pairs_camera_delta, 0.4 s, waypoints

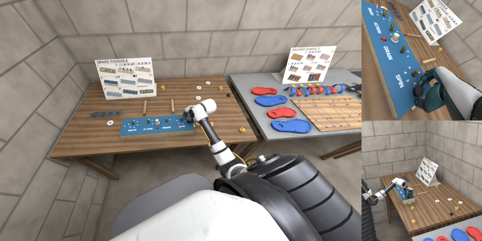R 57 -5 800, 1 61 79, -62 -62 48, 31, tips 15 23 124, 24 70 125, 7 69 125, -10 40 65, -22 40 58. Base. Head -25 52. Camera 704, 0 -61 -79

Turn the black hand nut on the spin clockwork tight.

position x=+0 y=+1 z=+1 rotation rx=-0.4 ry=-30.9 rz=-39.1 grip=-10 thumb thumb_x=+0 thumb_y=+5 thumb_z=+0 index index_x=+0 index_y=-4 index_z=+0 middle middle_x=+0 middle_y=-5 middle_z=+0 ring ring_x=+0 ring_y=+0 ring_z=+1 little little_x=+1 little_y=-1 little_z=+1 | base forward=+0 left=+0 turn_left=+0.0 | head pan=+0.1 tilt=-0.1
